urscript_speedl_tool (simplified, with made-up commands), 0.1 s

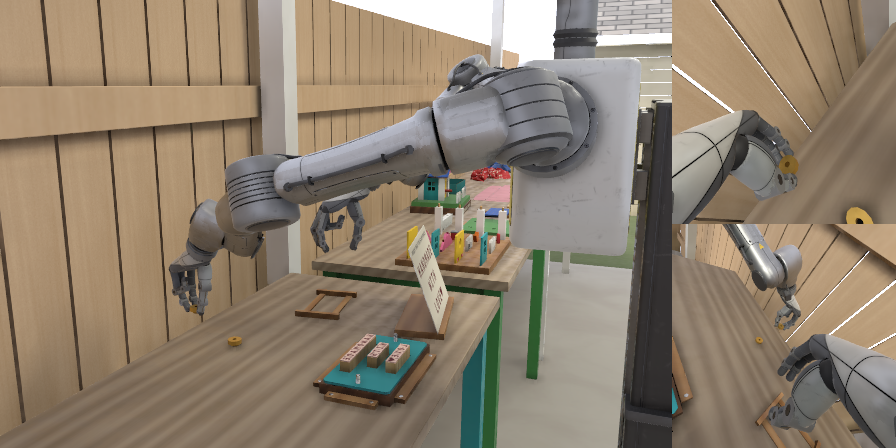R 4 348 1410, 0 100 0, -100 -1 -9, 47, tips 13 19 134, 25 82 135, 7 83 136, -11 43 71. L -310 462 1330, 0 100 0, 70 0 -72, 22, tips 15 -31 134, 26 -69 136, 6 -68 135, -11 -44 62. Base. Camera 543, 0 21 98, 100 1 0

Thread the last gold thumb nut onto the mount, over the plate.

right: speedl(in_tool([0.051, 0.166, 0.004, 0.00, 0.02, -0.63]), a=5)
right: rq_move(140)
right: set_thumb([0.000, 0.000, 0.000])
right: set_index([0.000, 0.000, 0.000])
right: set_middle([0.000, 0.000, 0.000])
right: set_ring([0.000, 0.000, 0.000])
left: speedl(in_tool([0.057, 0.264, -0.012, 0.03, 0.01, 0.60]), a=5)
left: rq_move(239)
left: set_thumb([0.000, -0.022, -0.011])
left: set_index([0.000, 0.009, -0.009])
left: set_middle([0.003, 0.009, 0.001])
left: set_ring([0.000, 0.000, 0.000])
set_base([0.000, 0.000, 0.00])
